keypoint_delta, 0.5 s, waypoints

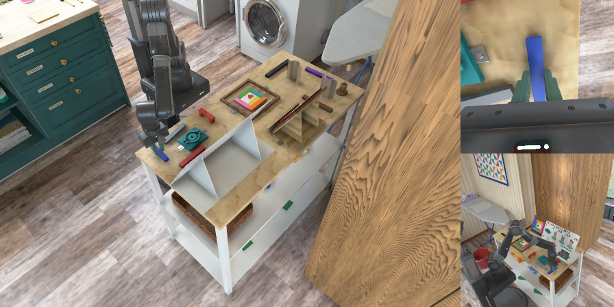R -340 1084 907, 0 100 0, -75 0 -66, 21. Base. Camera 1949, -3 78 63, 100 4 0

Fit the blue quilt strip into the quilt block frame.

R504459504497500495506500502
